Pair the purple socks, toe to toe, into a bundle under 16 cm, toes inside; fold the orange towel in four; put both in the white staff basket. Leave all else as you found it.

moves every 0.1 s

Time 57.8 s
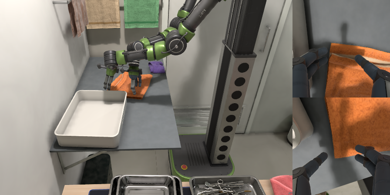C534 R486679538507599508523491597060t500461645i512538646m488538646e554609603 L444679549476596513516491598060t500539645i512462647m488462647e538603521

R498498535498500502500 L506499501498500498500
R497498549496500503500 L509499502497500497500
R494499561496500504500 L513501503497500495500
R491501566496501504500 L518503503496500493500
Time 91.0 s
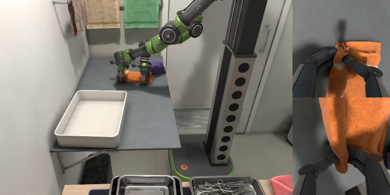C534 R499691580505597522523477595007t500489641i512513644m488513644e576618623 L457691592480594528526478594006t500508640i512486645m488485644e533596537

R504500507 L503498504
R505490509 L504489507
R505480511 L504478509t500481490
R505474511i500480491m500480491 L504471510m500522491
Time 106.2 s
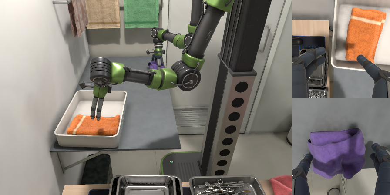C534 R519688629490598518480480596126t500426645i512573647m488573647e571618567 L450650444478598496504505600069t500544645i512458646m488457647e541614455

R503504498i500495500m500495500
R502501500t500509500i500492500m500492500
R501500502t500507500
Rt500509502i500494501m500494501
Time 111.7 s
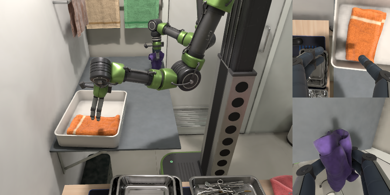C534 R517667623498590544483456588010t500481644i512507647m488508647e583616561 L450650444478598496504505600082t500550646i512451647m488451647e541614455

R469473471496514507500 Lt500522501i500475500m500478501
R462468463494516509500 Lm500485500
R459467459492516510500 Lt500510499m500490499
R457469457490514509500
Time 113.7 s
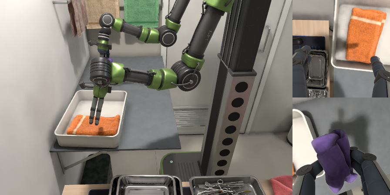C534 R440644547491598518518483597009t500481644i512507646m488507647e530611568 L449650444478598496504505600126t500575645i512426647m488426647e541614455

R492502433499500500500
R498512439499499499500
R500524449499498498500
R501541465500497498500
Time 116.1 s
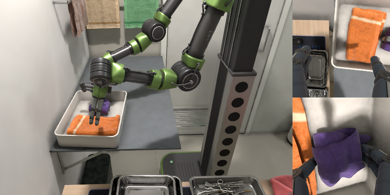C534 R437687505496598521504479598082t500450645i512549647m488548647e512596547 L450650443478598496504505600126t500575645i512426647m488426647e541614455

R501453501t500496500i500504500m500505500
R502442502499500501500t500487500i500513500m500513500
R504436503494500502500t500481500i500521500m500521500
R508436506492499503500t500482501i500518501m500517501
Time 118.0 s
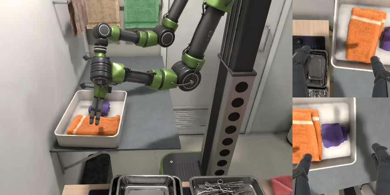C534 R443646508493599513504487599126t500425645i512574647m488574646e525607555 L450650444478598496504505600126t500575645i512426647m488426647e541614455

R501499501
hold
hold
hold
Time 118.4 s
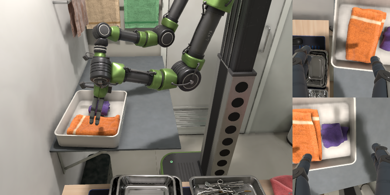C534 R443646508493599513504487599126t500425645i512574647m488574646e525607555 L450650444478598496504505600126t500575645i512426647m488426647e541614455

hold
hold
hold
hold
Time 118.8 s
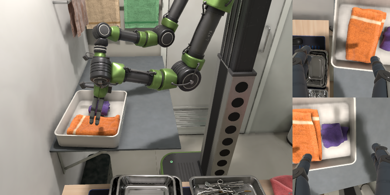C534 R443646508493599513504487599126t500425645i512574647m488574646e525607555 L450650444478598496504505600126t500575645i512426647m488426647e541614455

done
